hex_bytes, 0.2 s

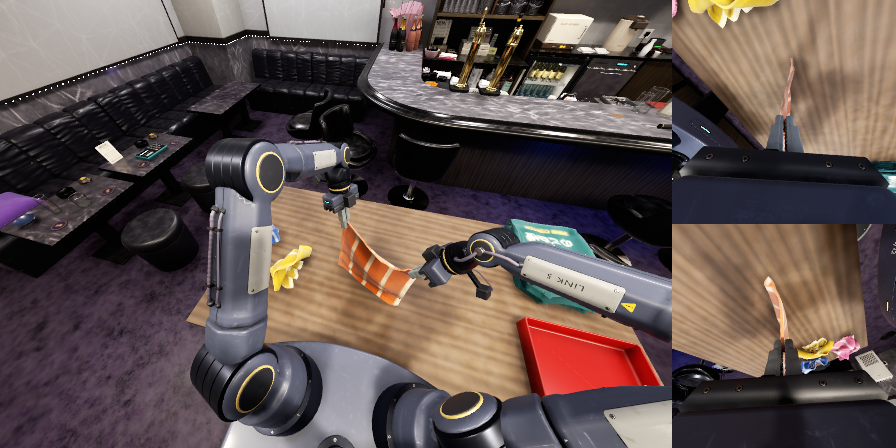R 216 557 294, -38 90 23, -69 -11 -72, 3. L 30 557 472, 15 95 -29, 69 11 72, 3. Base. Camera 819, 0 76 65, 100 0 0

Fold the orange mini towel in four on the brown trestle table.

81F7038438037F0801F1D81C8FC8427F08047F7FFF800800800
